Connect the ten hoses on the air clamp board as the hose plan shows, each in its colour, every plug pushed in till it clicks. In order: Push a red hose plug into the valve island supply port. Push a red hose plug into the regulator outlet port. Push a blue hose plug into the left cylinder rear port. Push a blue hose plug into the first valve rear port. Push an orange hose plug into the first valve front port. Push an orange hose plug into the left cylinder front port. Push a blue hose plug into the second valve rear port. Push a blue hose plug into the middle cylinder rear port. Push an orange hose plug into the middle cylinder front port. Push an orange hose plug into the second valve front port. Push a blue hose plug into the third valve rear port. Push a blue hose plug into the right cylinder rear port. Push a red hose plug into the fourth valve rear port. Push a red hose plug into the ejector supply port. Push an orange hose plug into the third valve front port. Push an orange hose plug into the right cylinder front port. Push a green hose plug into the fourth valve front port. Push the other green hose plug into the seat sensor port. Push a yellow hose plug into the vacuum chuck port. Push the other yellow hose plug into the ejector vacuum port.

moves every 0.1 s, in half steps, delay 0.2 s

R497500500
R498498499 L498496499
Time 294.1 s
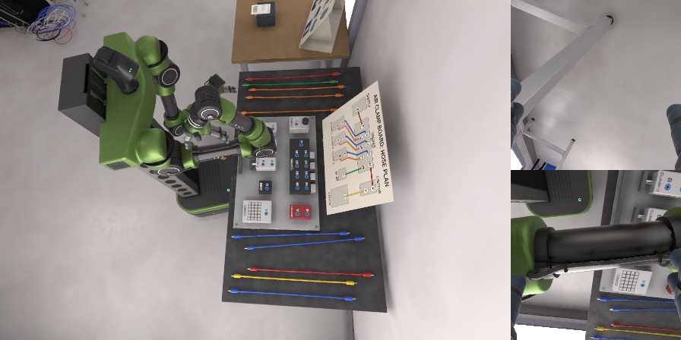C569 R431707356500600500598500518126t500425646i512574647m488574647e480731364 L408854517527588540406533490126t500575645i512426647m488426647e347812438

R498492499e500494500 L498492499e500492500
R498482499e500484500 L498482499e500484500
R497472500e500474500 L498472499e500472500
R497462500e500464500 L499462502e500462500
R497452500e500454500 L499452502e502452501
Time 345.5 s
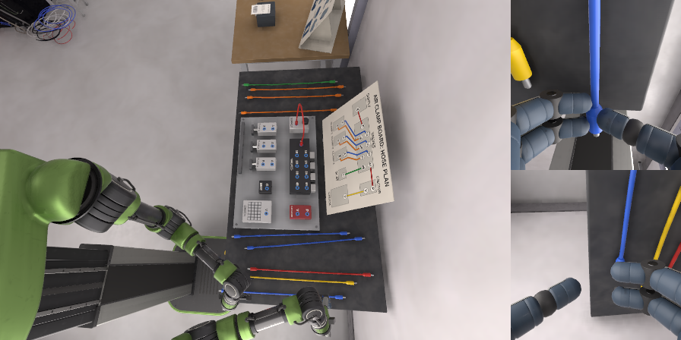C569 R534779210534594507495494600024t500479630i512520631m488520631e433719196 L427792224468594511482505402004t500509628i512488631m488488632e383736292

R459546547 L421494505t500492495
R468540536 L442496503499502502500t500492496i500507496m500509495
R479526521 L463498502
hold
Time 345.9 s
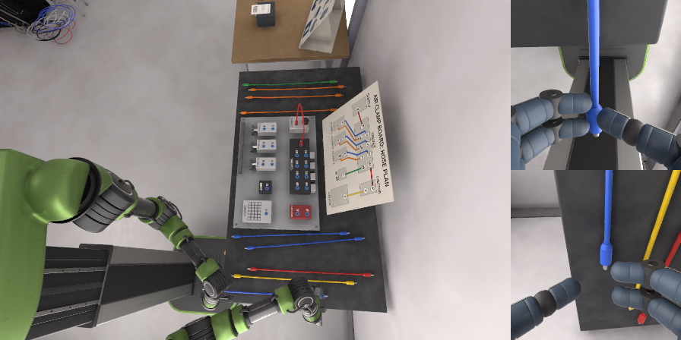C569 R528785217534594507495495600024t500479630i512520631m488520631e429721198 L415792224468594512480505402004t500509628i512488631m488488632e377735299

hold
R497500500
hold
hold
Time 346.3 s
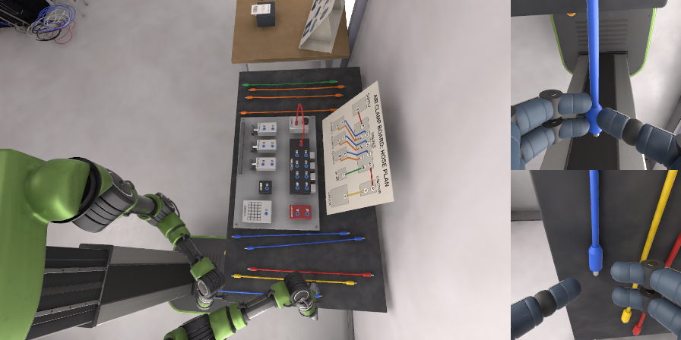C569 R527788219534594507495495600024t500479630i512520631m488520631e428721199 L411791225467594511480505402004t500509628i512488631m488488632e377735300

R497504500
R497510500500498500500
R496518502
R496524502498496499500
R496528502
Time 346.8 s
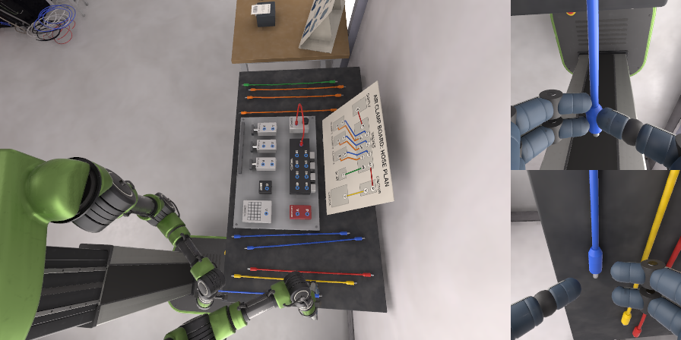C569 R526789219534594507494495600024t500479630i512520631m488520631e428721199 L411792225467594511480505402004t500509628i512488631m488488632e376735300

R496530502
R499528502500498500500
R499524502
R498518499
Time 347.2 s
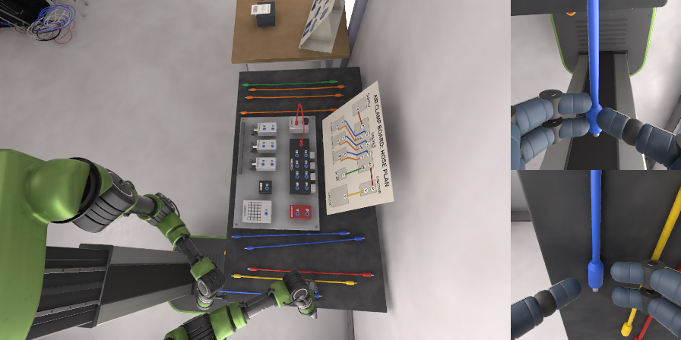C569 R526795219534594507493495600024t500479630i512520631m488520631e429720199 L411792225467594511480505402004t500509628i512488631m488488632e377735300

R498510499
R498506499
hold
hold
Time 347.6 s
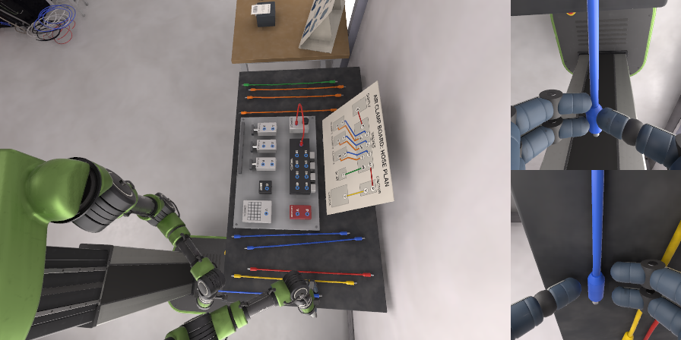C569 R526796220534594507492495600024t500479630i512520631m488520631e430720199 L411791225467594511480505402004t500509628i512488631m488488632e377735300

Rt500504500i500496500m500496500
Rt500505500i500495500m500495500
Rt500505500m500495500
Rt500505500i500496501m500495500
Rt500505500i500496501m500495500
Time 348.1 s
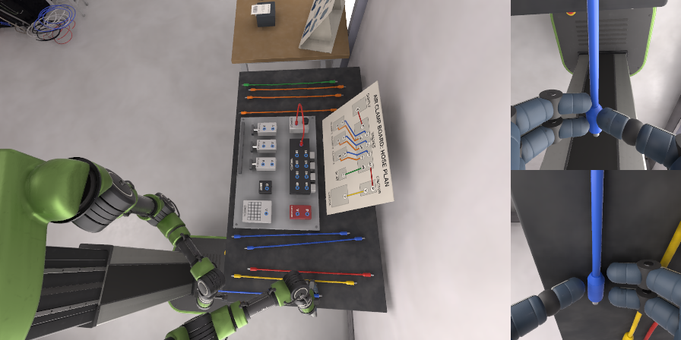C569 R526797220534594507492495600014t500484630i512516630m488515631e430720200 L411792225467594511480505402004t500509628i512488631m488488632e377735300

Rt500505500i500496501m500495500
Rt500505500i500495501m500495500
Rt500503498i500498499m500497498
Rt500508495i500494497m500493496
